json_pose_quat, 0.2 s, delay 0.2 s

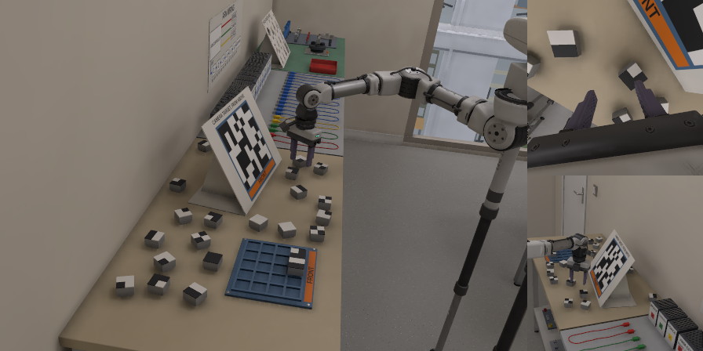R 795 -213 87, 0 0 -100, 68 -73 0, 60. Base. Camera 1043 1294 818, -7 -88 -47, -100 4 7
{"arm": {"position": [0.795, -0.213, 0.087], "rotation": [0.002, -0.931, -0.364, 0.001], "gripper": 0.060}, "base": [0.000, 0.000, 0.000]}

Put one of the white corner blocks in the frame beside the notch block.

{"arm": {"position": [0.784, -0.318, 0.078], "rotation": [0.002, -0.953, -0.303, 0.000]}}
